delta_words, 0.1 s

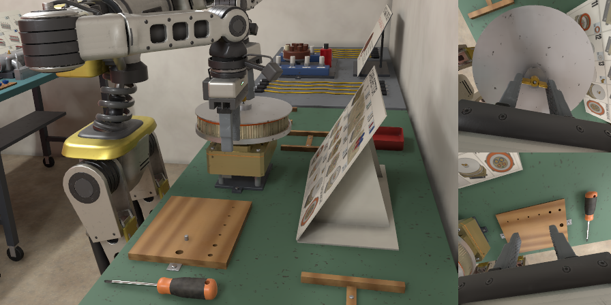R -8 317 895, 0 100 0, -23 0 -97, 50. L 20 308 1207, 10 99 10, 72 0 -70, 41. Base. Camera 529, -1 36 93, 100 4 0

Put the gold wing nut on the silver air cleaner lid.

R right 0 L right 1 down 3 away 1 close 6 B500500500
